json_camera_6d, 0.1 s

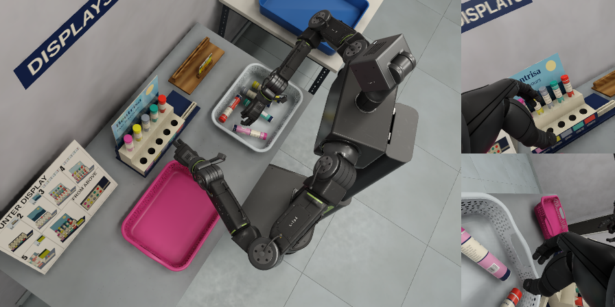R 65 -148 1687, -49 16 86, -37 85 -37, 33, tips 13 17 105, 20 62 105, 5 63 106, -8 34 56, -18 33 50. L -160 -15 1455, -19 -11 98, 73 65 21, 54, tips 13 -6 105, 20 -72 106, 5 -72 106, -8 -34 55, -18 -33 50. Base. Camera 1641, 14 -35 -93
{"right": {"position": [0.065, -0.148, 1.687], "rotation": [0.793, 0.497, 0.353, -0.369, 0.852, -0.372], "gripper": 0.033, "thumb": [0.013, 0.017, 0.105], "index": [0.020, 0.062, 0.105], "middle": [0.005, 0.063, 0.106], "ring": [-0.008, 0.034, 0.056], "little": [-0.018, 0.033, 0.050]}, "left": {"position": [-0.160, -0.015, 1.455], "rotation": [0.661, -0.749, 0.045, 0.727, 0.654, 0.209], "gripper": 0.054, "thumb": [0.013, -0.006, 0.105], "index": [0.020, -0.072, 0.106], "middle": [0.005, -0.072, 0.106], "ring": [-0.008, -0.034, 0.055], "little": [-0.018, -0.033, 0.050]}, "base": [0.000, 0.000, 0.000]}

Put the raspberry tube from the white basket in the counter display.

{"right": {"position": [0.096, -0.120, 1.720], "rotation": [0.822, 0.405, 0.401, -0.257, 0.891, -0.373], "gripper": 0.034, "thumb": [0.013, 0.016, 0.105], "index": [0.020, 0.063, 0.106], "middle": [0.005, 0.063, 0.106], "ring": [-0.008, 0.034, 0.055], "little": [-0.018, 0.033, 0.050]}, "left": {"position": [-0.160, 0.010, 1.421], "rotation": [0.606, -0.760, 0.235, 0.701, 0.650, 0.294], "gripper": 0.054, "thumb": [0.013, -0.005, 0.104], "index": [0.020, -0.072, 0.105], "middle": [0.005, -0.072, 0.106], "ring": [-0.008, -0.034, 0.056], "little": [-0.017, -0.033, 0.050]}, "base": [0.000, 0.000, 0.000]}
